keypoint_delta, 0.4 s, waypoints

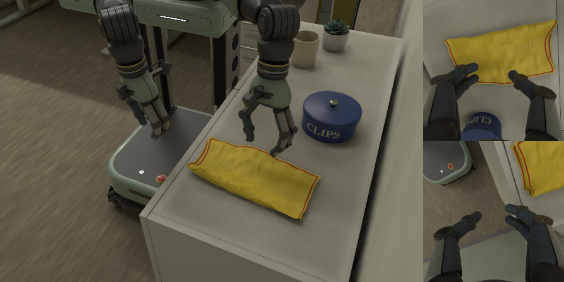R -153 542 646, 8 100 4, 69 -3 -72, 41, tips 0 -30 145, 12 28 147, -12 28 146. L 95 541 585, -7 97 -21, -73 10 67, 52, tips 0 35 146, 12 -34 147, -12 -34 146. Camera 1438, -2 68 74, 100 3 0

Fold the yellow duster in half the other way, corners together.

R499496513476499480485503503t500500500i500500500m500500500 L497499530478493475504498494t500500500i500500500m500500500
